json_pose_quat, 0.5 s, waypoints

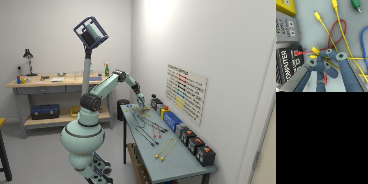R 515 385 54, 36 -35 -87, -65 58 -50, 14, tips 0 28 102, 9 -1 142, -8 -2 142. Base. Camera 4 -1278 795, 24 92 -32, 97 -25 3
{"arm": {"position": [0.515, 0.385, 0.054], "rotation": [0.095, -0.394, 0.882, -0.239], "gripper": 0.014, "thumb": [0.000, 0.028, 0.102], "index": [0.009, -0.001, 0.142], "middle": [-0.008, -0.002, 0.142]}, "base": [0.000, 0.000, 0.000]}

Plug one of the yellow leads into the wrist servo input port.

{"arm": {"position": [0.500, 0.364, 0.048], "rotation": [0.063, -0.295, 0.920, -0.250], "gripper": 0.013, "thumb": [0.000, 0.028, 0.101], "index": [-0.007, -0.003, 0.134], "middle": [0.008, -0.003, 0.133]}}
